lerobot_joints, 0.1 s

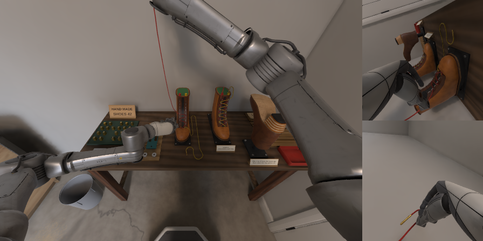R joints 97 26 -47 86 7 -51 43, 735 116 747, 94 21 -27, 15 47 87, 0, tips 18 42 123, 19 57 125, 7 49 68, -11 46 60. L joints 41 53 -68 122 -16 -33 -1, 622 65 172, 95 -8 -31, 8 100 -1, 5, tips 17 -35 123, 18 -66 124, 7 -47 80, -11 -44 71. Torso joints 674. Base. Head 0 42. Camera 139 2 619, 74 0 -67, 0 -100 0
{"right_j1.pos": 97.0, "right_j2.pos": 26.4, "right_j3.pos": -46.6, "right_j4.pos": 85.8, "right_j5.pos": 6.6, "right_j6.pos": -51.2, "right_j7.pos": 43.3, "right_grip.pos": 0, "right_thumb_x.pos": 18.2, "right_thumb_y.pos": 42.1, "right_thumb_z.pos": 123.3, "right_index_x.pos": 19.3, "right_index_y.pos": 57.5, "right_index_z.pos": 124.5, "right_middle_x.pos": 7.3, "right_middle_y.pos": 48.5, "right_middle_z.pos": 67.7, "right_ring_x.pos": -10.9, "right_ring_y.pos": 46.1, "right_ring_z.pos": 60.3, "left_j1.pos": 41.1, "left_j2.pos": 52.6, "left_j3.pos": -67.6, "left_j4.pos": 122.5, "left_j5.pos": -15.6, "left_j6.pos": -33.0, "left_j7.pos": -1.3, "left_grip.pos": 5, "left_thumb_x.pos": 17.1, "left_thumb_y.pos": -35.3, "left_thumb_z.pos": 122.5, "left_index_x.pos": 18.3, "left_index_y.pos": -66.2, "left_index_z.pos": 123.6, "left_middle_x.pos": 6.9, "left_middle_y.pos": -47.0, "left_middle_z.pos": 79.9, "left_ring_x.pos": -11.0, "left_ring_y.pos": -43.6, "left_ring_z.pos": 71.1, "t1.pos": 673.7, "forward.pos": 0.0, "left.pos": 0.0, "turn_left.pos": 0.0, "pan.pos": 0.0, "tilt.pos": 42.0}

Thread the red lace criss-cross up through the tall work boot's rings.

{"right_j1.pos": 95.9, "right_j2.pos": 28.9, "right_j3.pos": -49.9, "right_j4.pos": 83.6, "right_j5.pos": 18.0, "right_j6.pos": -44.7, "right_j7.pos": 37.3, "right_grip.pos": 0, "right_thumb_x.pos": 19.2, "right_thumb_y.pos": 52.2, "right_thumb_z.pos": 119.7, "right_index_x.pos": 20.7, "right_index_y.pos": 48.9, "right_index_z.pos": 120.4, "right_middle_x.pos": 7.3, "right_middle_y.pos": 48.1, "right_middle_z.pos": 68.1, "right_ring_x.pos": -10.9, "right_ring_y.pos": 45.6, "right_ring_z.pos": 60.6, "left_j1.pos": 41.1, "left_j2.pos": 52.6, "left_j3.pos": -67.6, "left_j4.pos": 122.5, "left_j5.pos": -15.5, "left_j6.pos": -33.0, "left_j7.pos": -1.3, "left_grip.pos": 5, "left_thumb_x.pos": 17.3, "left_thumb_y.pos": -35.9, "left_thumb_z.pos": 122.6, "left_index_x.pos": 18.1, "left_index_y.pos": -66.6, "left_index_z.pos": 124.3, "left_middle_x.pos": 6.8, "left_middle_y.pos": -47.3, "left_middle_z.pos": 79.6, "left_ring_x.pos": -11.0, "left_ring_y.pos": -43.6, "left_ring_z.pos": 71.2, "t1.pos": 673.4, "forward.pos": 0.0, "left.pos": 0.0, "turn_left.pos": 0.0, "pan.pos": 0.0, "tilt.pos": 41.9}
